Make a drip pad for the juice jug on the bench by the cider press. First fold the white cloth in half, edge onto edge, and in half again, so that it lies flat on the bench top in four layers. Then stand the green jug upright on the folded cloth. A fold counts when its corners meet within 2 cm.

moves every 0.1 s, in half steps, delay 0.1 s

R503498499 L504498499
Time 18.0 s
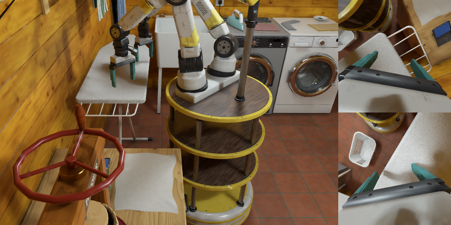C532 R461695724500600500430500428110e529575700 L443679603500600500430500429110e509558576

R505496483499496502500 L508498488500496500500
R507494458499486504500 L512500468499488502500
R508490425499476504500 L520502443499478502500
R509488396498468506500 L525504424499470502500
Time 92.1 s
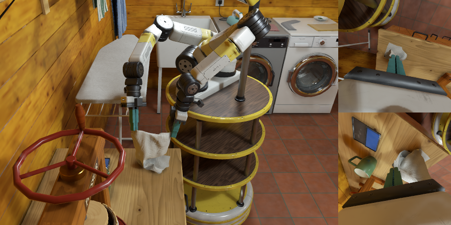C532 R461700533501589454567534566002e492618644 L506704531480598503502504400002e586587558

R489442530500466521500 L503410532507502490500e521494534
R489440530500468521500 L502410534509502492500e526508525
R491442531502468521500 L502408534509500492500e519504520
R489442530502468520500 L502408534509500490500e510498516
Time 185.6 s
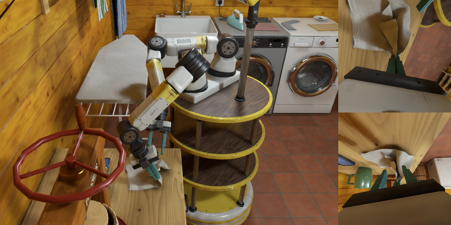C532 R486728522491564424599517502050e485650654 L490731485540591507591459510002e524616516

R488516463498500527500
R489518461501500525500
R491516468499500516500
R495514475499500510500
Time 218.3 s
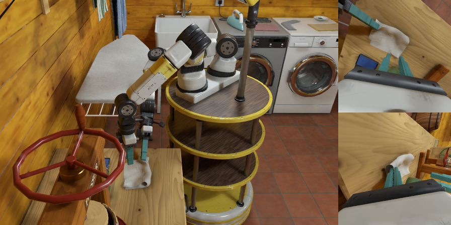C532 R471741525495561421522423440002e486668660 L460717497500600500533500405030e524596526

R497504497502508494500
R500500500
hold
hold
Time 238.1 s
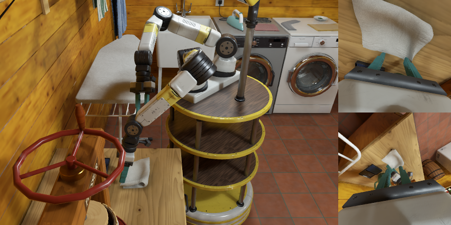C532 R470695552499581441594480471030e491614674 L449741501475597494514497401063e531615516

L501430482498490512500
L499416477497486516537
L495412469497484518500
L487414467499484518508
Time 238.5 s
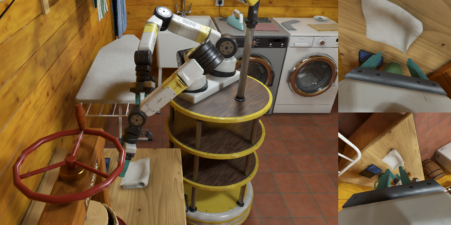C532 R470695552499581441594480471030e491614674 L449725497467594489523497403100e539605521

L478418464499486516500
L469422459497488516505
L459434456498488514500
L455452455498488512500
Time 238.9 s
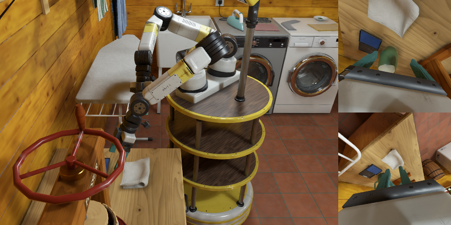C532 R470695552499581441594480471030e491614674 L444710489458590485532499405110e542601524

L460492467498494508500
L470526482499498504500
L484524491
L497506497
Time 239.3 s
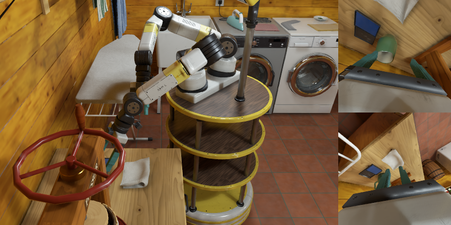C532 R470695552499581441594480471030e491614674 L435707482454587482537500407110e538604522

hold
hold
L485498516
L465500533
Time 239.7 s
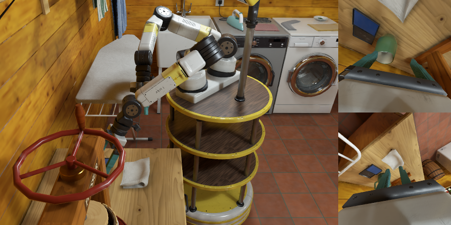C532 R470695552499581441594480471030e491614674 L434708482454587481538500407110e536604522

L454508534
L456518526
L464532510
L472542496
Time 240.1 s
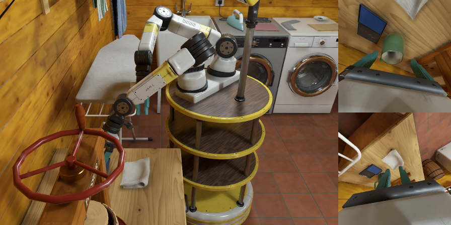C532 R470695552499581441594480471030e491614674 L424711489454587481538500407110e525604521

L476548490
L476548490
L478546491
L482540490
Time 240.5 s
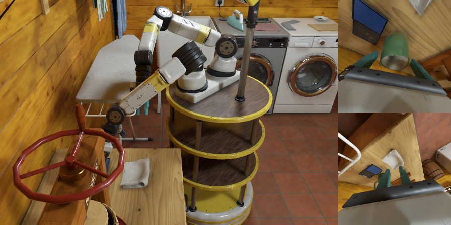C532 R470695552499581441594480471030e491614674 L418721487454587482538500407110e519611519

L489522495
hold
hold
hold
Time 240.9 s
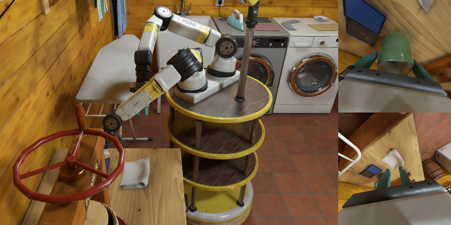C532 R470695552499581441594480471030e491614674 L415727486454587481538500407110e516615517

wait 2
L502498501500500500460
L502498501500500500460
L502498501500500500460
L504498501500500500460
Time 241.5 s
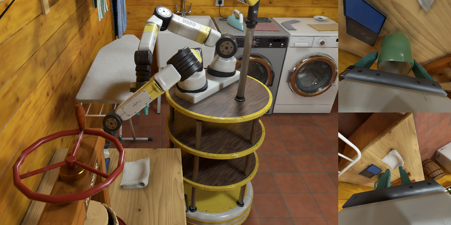C532 R470695552499581441594480471030e491614674 L415727486454587481538500407099e516615517

L504498501500500500490
L502498501500500500490
L502484501500500500490
L502456501
L502434499499500502500
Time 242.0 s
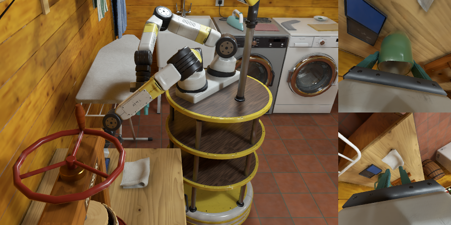C532 R470695552499581441594480471030e491614674 L415723486455587481538500407099e517613518

L502430499
L502448501
L502474501
hold
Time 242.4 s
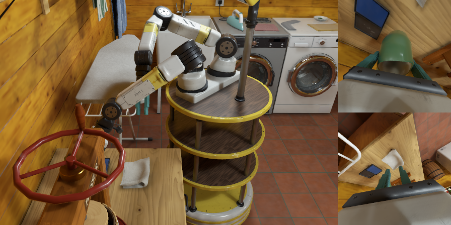C532 R470695552499581441594480471030e491614674 L416713486454587481538500407099e520608520

hold
L526496510
L552494522
L572492531
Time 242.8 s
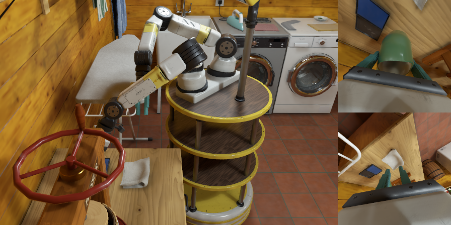C532 R470695552499581441594480471030e491614674 L421713488454587481538500407099e523605521

L581492537
L586494539
L586496539
L586496539
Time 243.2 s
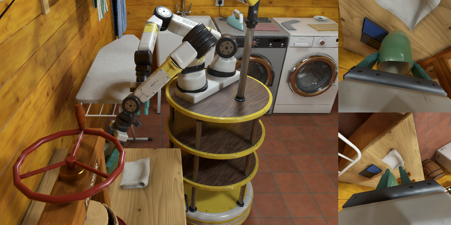C532 R470695552499581441594480471030e491614674 L438712496454587481538500407099e532593528

L584496539e553474525
L582498538e573494514
L577502536
L558516528
